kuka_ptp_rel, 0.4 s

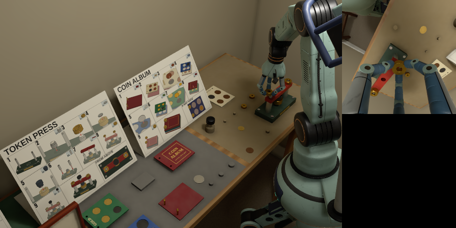R joints 75 3 130 14 45 -53, 78 -324 148, 1 0 -100, 85 -53 1, 25, tips 0 -20 146, 18 10 146, -18 10 146. Torso joints 230. Base. Camera 343 1015 1132, 8 -76 -65, -99 -10 0

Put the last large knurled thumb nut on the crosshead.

PTP_REL {A1 2.39, A2 2.68, A3 -1.76, A4 0.00, A5 -0.54, A6 -6.65}
GRIP(10.6)
